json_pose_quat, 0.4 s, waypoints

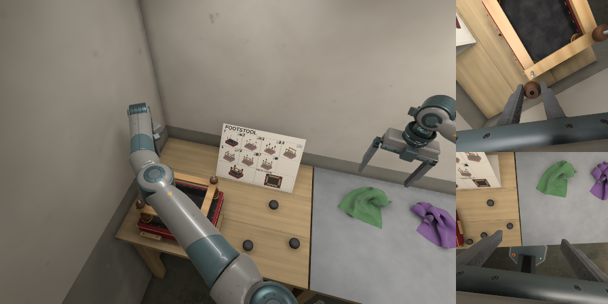R 603 32 516, 0 0 -100, 0 -100 0, 128. L 475 880 280, 0 -1 -100, -98 19 -1, 36. Base. Camera -44 301 1176, 59 25 -76, 42 -91 3
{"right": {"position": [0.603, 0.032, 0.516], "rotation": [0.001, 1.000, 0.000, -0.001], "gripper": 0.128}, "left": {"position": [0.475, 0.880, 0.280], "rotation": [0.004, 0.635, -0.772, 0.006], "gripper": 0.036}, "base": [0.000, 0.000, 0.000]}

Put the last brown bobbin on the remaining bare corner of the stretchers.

{"left": {"position": [0.474, 0.887, 0.275], "rotation": [0.001, 0.635, -0.772, 0.001], "gripper": 0.000}}
